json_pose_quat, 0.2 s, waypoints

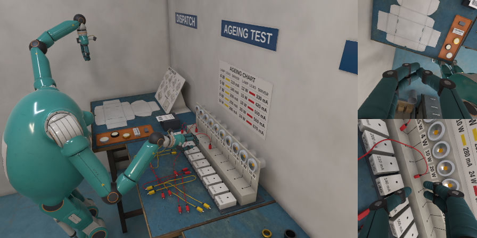R 581 -328 138, 89 4 -46, 44 -34 83, 24, tips 0 -21 145, 12 20 146, -12 20 146. L 330 511 467, 0 0 -100, 0 -100 0, 0, tips 0 6 145, 12 -3 146, -12 -3 146. Base. Camera -40 -1202 824, 47 76 -45, 84 -54 -3
{"right": {"position": [0.581, -0.328, 0.138], "rotation": [0.283, 0.693, 0.498, 0.438], "gripper": 0.024, "thumb": [0.000, -0.021, 0.145], "index": [0.012, 0.020, 0.146], "middle": [-0.012, 0.020, 0.146]}, "left": {"position": [0.330, 0.511, 0.467], "rotation": [0.000, 1.000, 0.001, 0.000], "gripper": 0.000, "thumb": [0.000, 0.006, 0.145], "index": [0.012, -0.003, 0.146], "middle": [-0.012, -0.003, 0.146]}, "base": [0.000, 0.000, 0.000]}

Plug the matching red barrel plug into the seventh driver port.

{"right": {"position": [0.563, -0.328, 0.140], "rotation": [0.297, 0.635, 0.623, 0.347], "thumb": [0.000, -0.020, 0.145], "middle": [-0.012, 0.021, 0.146]}, "left": {"thumb": [0.000, 0.004, 0.144], "index": [0.012, -0.002, 0.146], "middle": [-0.012, -0.002, 0.146]}}
